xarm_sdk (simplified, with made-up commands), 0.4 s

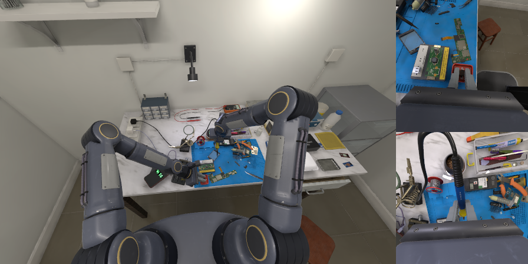R 565 -177 122, 29 -2 -96, -9 -100 -1, 16. L 380 -72 27, 0 -66 -76, -100 -1 0, 13. Base. Head -6 50. Camera 51 -8 828, 64 -7 -77, -10 -99 0
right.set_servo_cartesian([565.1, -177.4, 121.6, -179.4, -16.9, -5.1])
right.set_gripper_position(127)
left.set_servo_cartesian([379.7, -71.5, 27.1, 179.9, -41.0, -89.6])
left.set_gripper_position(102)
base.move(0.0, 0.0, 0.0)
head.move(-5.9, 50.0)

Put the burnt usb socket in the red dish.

right.set_servo_cartesian([571.6, -181.7, 121.7, -179.4, -16.3, -1.1])
right.set_gripper_position(0)
left.set_servo_cartesian([379.5, -71.4, 25.6, 179.9, -40.9, -89.6])
left.set_gripper_position(218)
base.move(-0.2, 0.0, 0.0)
head.move(-6.1, 49.9)
